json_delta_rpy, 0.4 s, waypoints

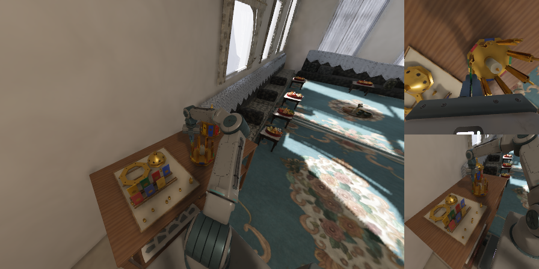R 567 -323 179, 0 0 -100, -71 -71 1, 3. Base. Camera -13 121 796, 58 -54 -61, -68 -74 1

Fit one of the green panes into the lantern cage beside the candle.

{"arm": {"position": {"x": 0.2, "y": 0.1, "z": -44.1}, "rotation": {"roll": -0.1, "pitch": -0.1, "yaw": 0.0}, "grip": 0.00}}
